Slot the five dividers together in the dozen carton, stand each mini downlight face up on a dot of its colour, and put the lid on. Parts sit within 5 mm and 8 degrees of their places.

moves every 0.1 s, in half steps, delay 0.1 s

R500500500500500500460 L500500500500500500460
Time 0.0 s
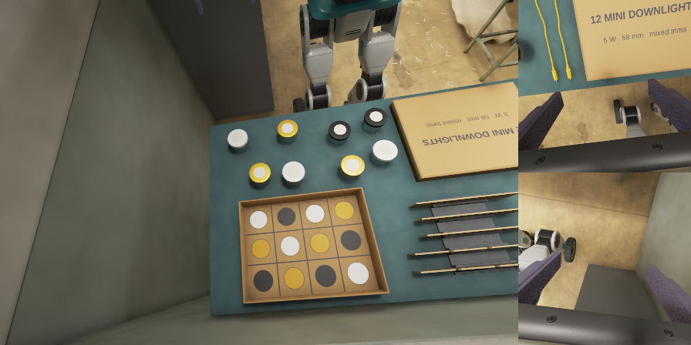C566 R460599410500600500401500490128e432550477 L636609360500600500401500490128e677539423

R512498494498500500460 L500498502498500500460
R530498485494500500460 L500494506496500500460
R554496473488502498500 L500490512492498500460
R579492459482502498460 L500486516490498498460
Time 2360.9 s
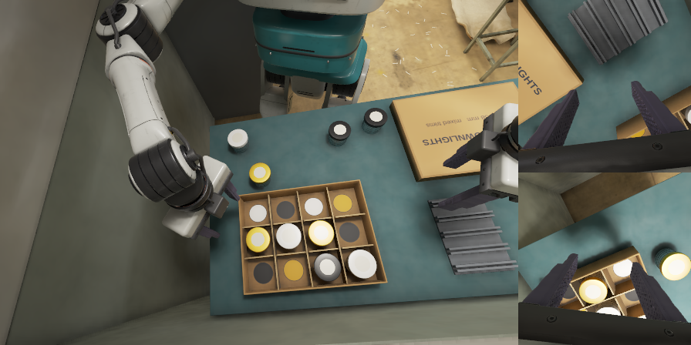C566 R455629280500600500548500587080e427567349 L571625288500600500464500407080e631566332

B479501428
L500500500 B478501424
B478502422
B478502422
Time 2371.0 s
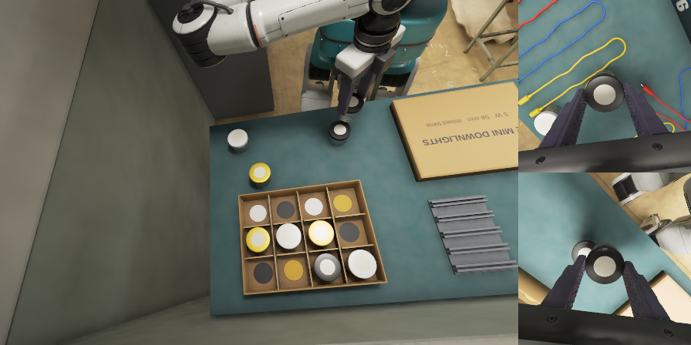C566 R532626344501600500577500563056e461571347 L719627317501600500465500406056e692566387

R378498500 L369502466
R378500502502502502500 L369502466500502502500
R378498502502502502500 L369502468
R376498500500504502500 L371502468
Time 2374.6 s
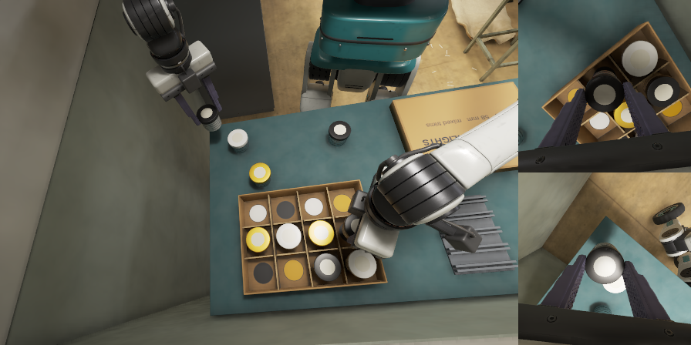C566 R444625344500600500582500558056e420569414 L530636270500600500458500409056e593567311

L500540500
L500526500
L500516500500500500510
L500508500500500500508
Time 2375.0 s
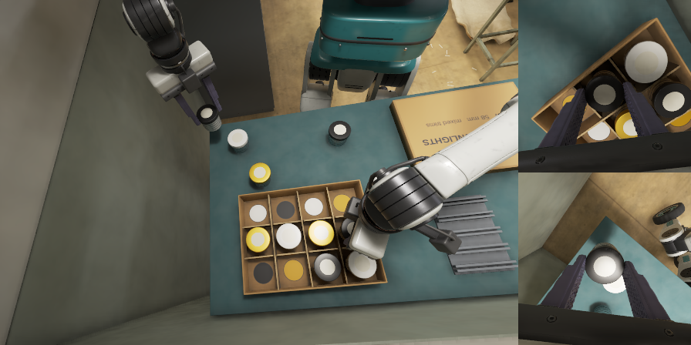C566 R444625344500600500582500558056e420569414 L530644270500600500458500409056e593572311

hold
hold
hold
hold
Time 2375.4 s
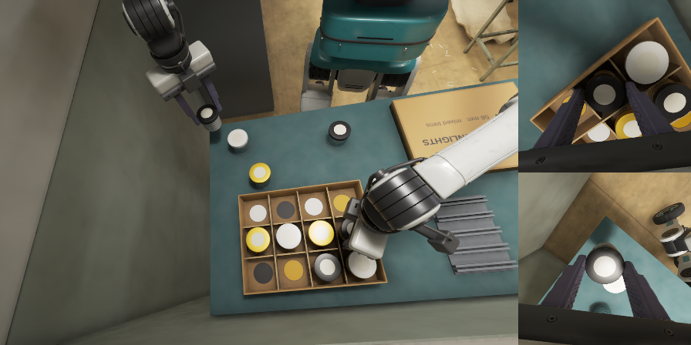C566 R444625344500600500582500558056e420569414 L530644270500600500458500409064e593573311

L500498500
R504500496 L500480500
R508500490 L506460502500500500516
R512500486 L538452511
R516500482 L576456521
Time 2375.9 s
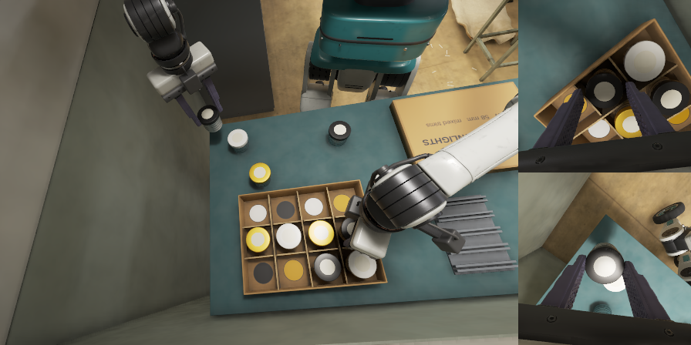C566 R445625343500600500582500558056e420569413 L530640270500600500458500409064e594570311

R520500476 L607474528
R524500472 L623490534
R527500468 L627498536
R529500463 L629500538
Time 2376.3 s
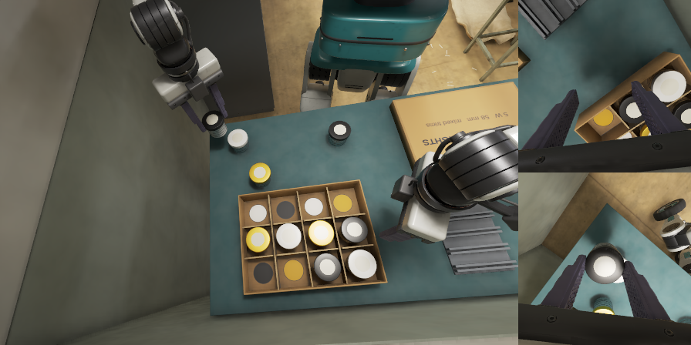C566 R449625338500600500582500558056e421570407 L551634276500600499458499409080e619567308

R531500459 L629500538
R533502457 L629500536
R535502457 L629502536
R535502457 L629502538
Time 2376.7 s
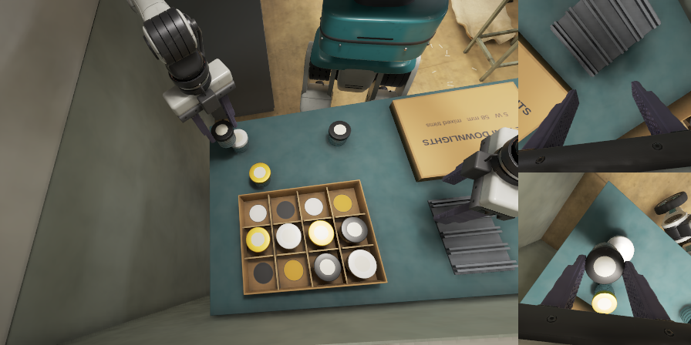C566 R456625329500600500582500558056e423571396 L579633284499600499458499409080e648568315

R535500457 L627500538
R535502457 L627500536
R535502457 L629502536
R535502455 L629502538
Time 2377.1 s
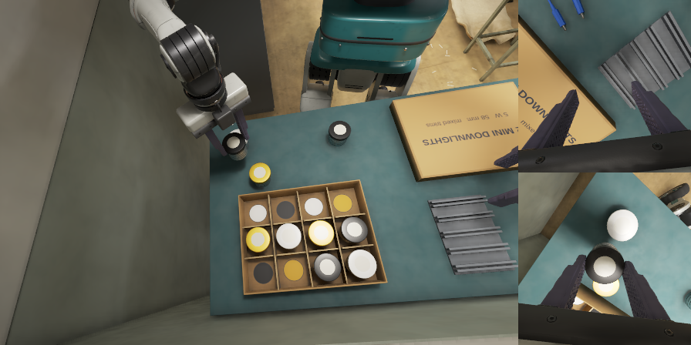C566 R464626320500600500582500558056e427572384 L606633292500600499458499409080e671568331

R535500455 L627500538
R535500457 L625498536
R533500457 L625500534
R533502455 L627500536
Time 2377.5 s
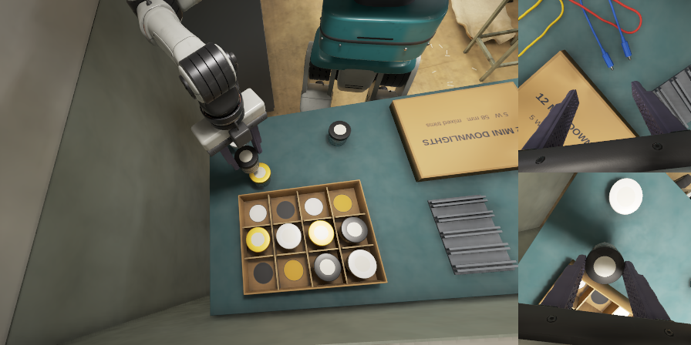C566 R471626310500600501582500558056e433572373 L634633300500600500457500409080e686568355

R535502455 L627500536e528498600
R535502457 L625500534e518502590
R535500457 L625500534e511502580
R535500457 L627500536e505500572
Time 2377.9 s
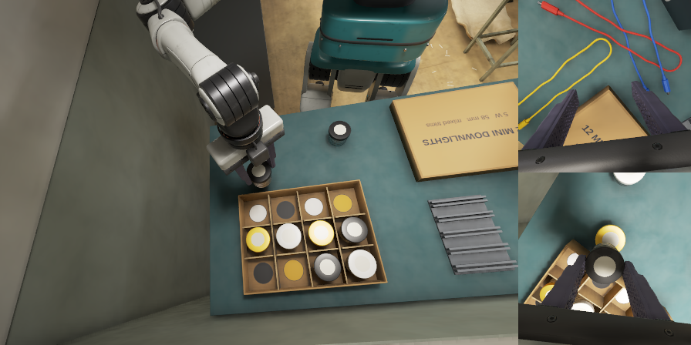C566 R479627301500600500582500558056e440573364 L662633308499600500458500409080e692567377

R531502459 L627500536e501502562
R529502463 L625500534e499502550
R525500468 L625500534e497500538
R522500472 L625502534e498498526
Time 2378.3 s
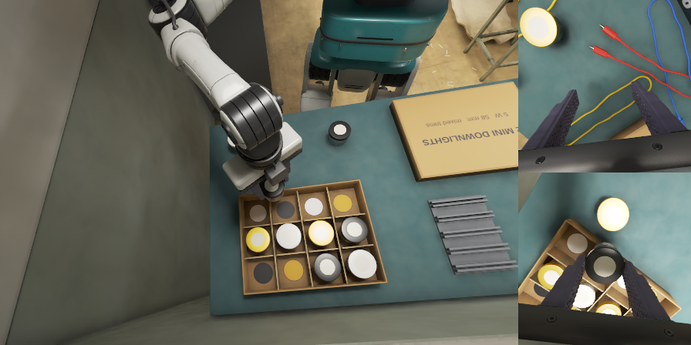C566 R486627292500600500582500558056e449572356 L689633316499600500458500409080e692568391

R518500476 L613512532e498500516
R516500480 L594524526e500500508
R512500486 L562532517e502500500
R508500490 L532534507e502500498
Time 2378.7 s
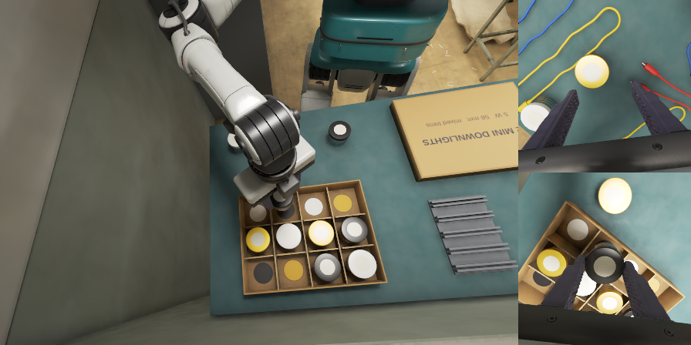C566 R490627286500600500582500558056e454571351 L714636323499600500458500409080e692568394

L510522502e502500500
L502506500e500500502
Le500500502
hold
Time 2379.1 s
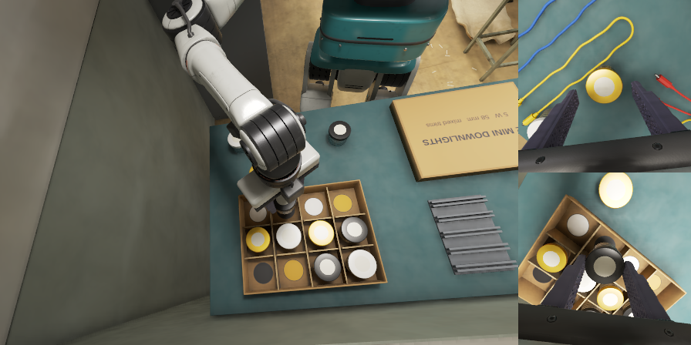C566 R491627285500600500582500558056e456571350 L718641324500600500457500410080e692568394

R500502500
R500516500 L500504498
R500534500 L500508498
R502552500 L500512500
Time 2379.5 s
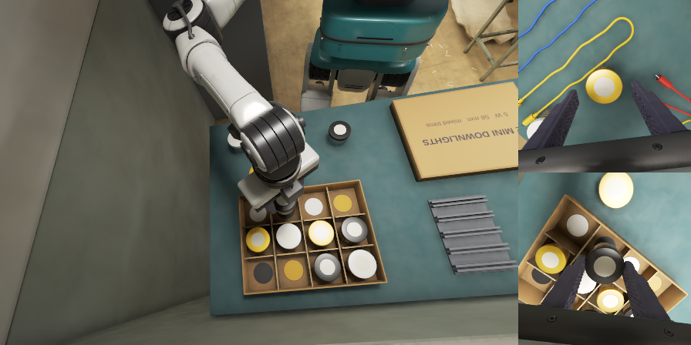C566 R491630285500600500582500558056e456572350 L718641324500600500458500409080e692568394

R502558500 L500512500
R500552500 L500512500
R500540500 L500510500
R500526500 L500510500
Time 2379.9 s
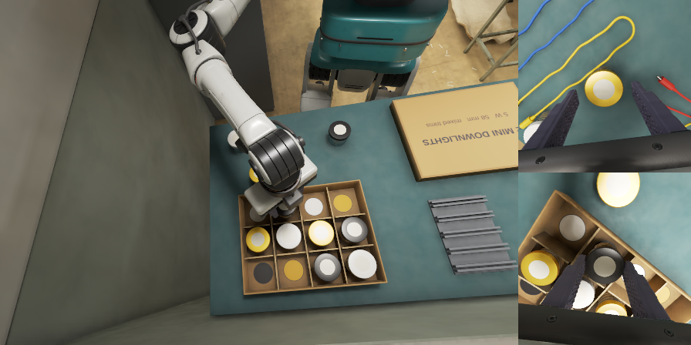C566 R492641285500600500582500558056e456577351 L718644324500600500458500409080e692568394

R500518500500502500510 L500508500500500500467
R500508500500502500509 L500504500
hold
hold
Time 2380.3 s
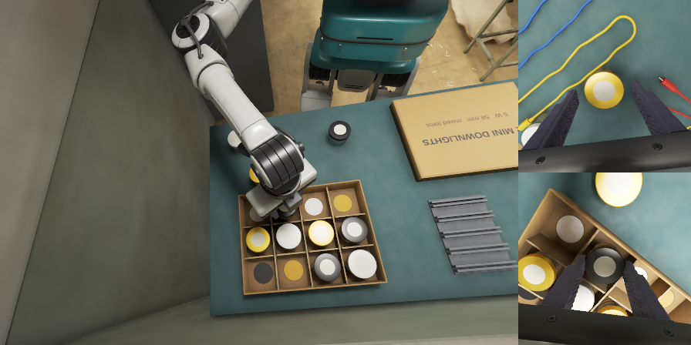C566 R492644285500600500582500557056e456579351 L718645324500600500458500409070e692568393

hold
hold
R500496500 L500496500
R500482500 L500478500
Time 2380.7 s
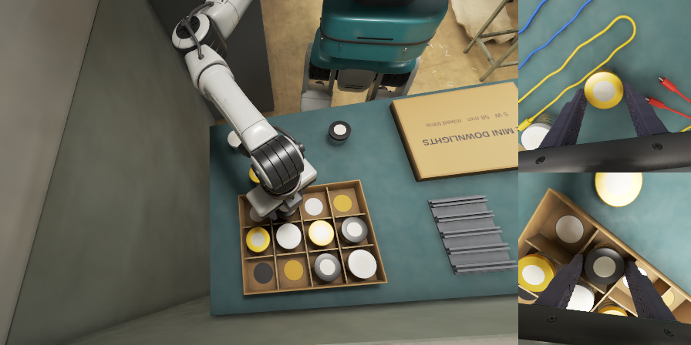C566 R492645285500600500582500557065e456579351 L718645324500600500458500409056e692568393

R496464504500498500515 L498456500
R482454526 L486432498500496500500e500500508
R467454555500498500500 L466418493500492500500e502502506
R449470579500496500500 L424434485500486500500e502500504
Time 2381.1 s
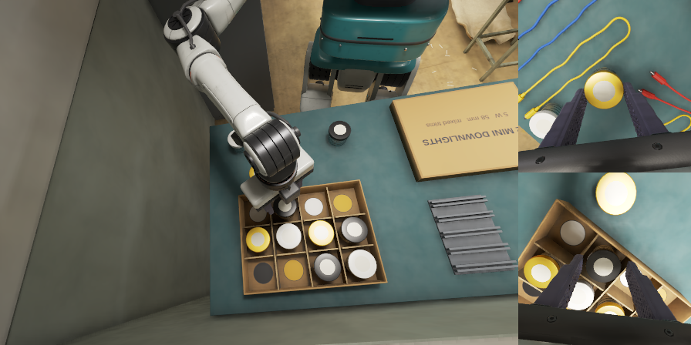C566 R489637289500600500582500558065e453576353 L716634323500600500460500409056e692567394

R440488595502496500500 L390464480500480500500e502500500
R436498603502494500500 L374486476500476500500
R436498605502494500500 L370498476500474502500
R436500605502496500500 L368502476500474504500
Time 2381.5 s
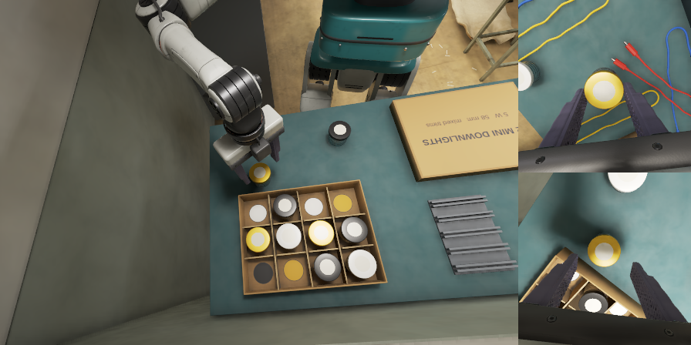C566 R476634310500600499579501561080e436575369 L692626319502600500474500403056e692567394

R438504601502496500500 L368502474500474504500e503502450
R444514591502494500500 L368500476500474502500e501506440
R453526575 L368500476500474502500
R471532549 L370500474500474502500
